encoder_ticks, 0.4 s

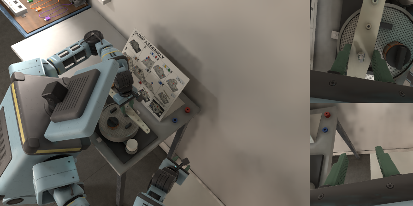R joints 109 76 -61 116 -95 58 12, 562 -325 1037, 67 37 -64, 49 -87 1, 52. L joints 124 26 -77 112 -85 92 17, 443 40 974, 7 -16 -98, -94 -35 -1, 39. Torso joints 356. Base. Camera 143 -669 2271, 29 45 -84, 92 -37 12
3289,2914,1351,3369,972,2705,2182,52,3457,2344,1168,3322,1076,3099,2242,39,356,0,0,2048

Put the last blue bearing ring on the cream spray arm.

3289,2914,1351,3369,972,2705,2182,52,3457,2344,1168,3321,1075,3099,2242,53,356,0,0,2048
